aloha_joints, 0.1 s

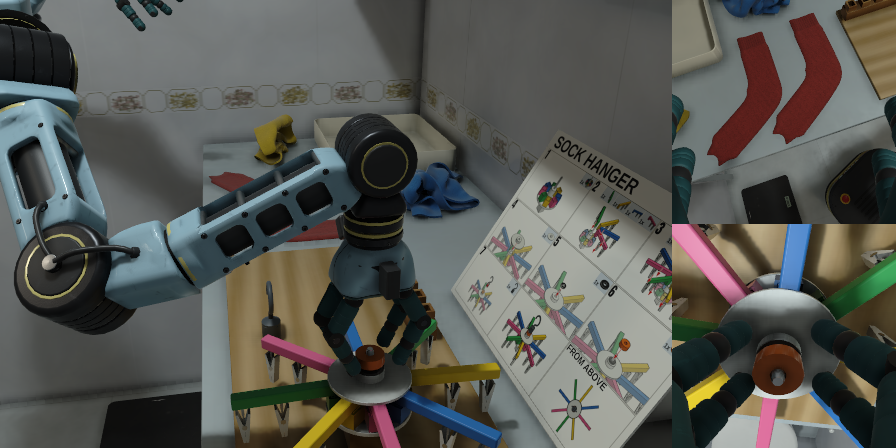R joints 166 130 -136 98 -129 115 173, 306 -584 924, 0 0 -100, 97 -25 0, 33, tips 18 -26 131, 19 23 131, -19 26 130, -19 -27 130. L joints 63 69 -17 138 -82 91 -69, 387 182 1204, 54 -41 -73, -67 -73 -9, 112, tips 19 66 131, 19 -66 131, -19 -66 131, -19 66 131. Torso joints 705. Base. Camera -56 -1053 1339, 51 75 -41, 83 -56 0
[1.095, 1.203, -0.297, 2.405, -1.427, 1.585, -1.209, 1.00, 0.019, 0.066, 0.131, 0.019, -0.066, 0.131, -0.019, -0.066, 0.131, -0.019, 0.066, 0.131, 2.890, 2.266, -2.373, 1.713, -2.248, 2.006, 3.019, 0.30, 0.018, -0.026, 0.131, 0.019, 0.023, 0.131, -0.019, 0.026, 0.130, -0.019, -0.027, 0.130, 0.705, 0.000, 0.000, 0.000]

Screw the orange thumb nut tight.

[1.095, 1.204, -0.296, 2.406, -1.427, 1.586, -1.208, 1.00, 0.019, 0.066, 0.131, 0.019, -0.066, 0.131, -0.019, -0.066, 0.131, -0.019, 0.066, 0.131, 2.886, 2.267, -2.369, 1.713, -2.246, 2.005, 3.017, 0.33, 0.018, -0.026, 0.132, 0.019, 0.026, 0.131, -0.019, 0.026, 0.131, -0.019, -0.028, 0.130, 0.705, 0.000, 0.000, 0.000]
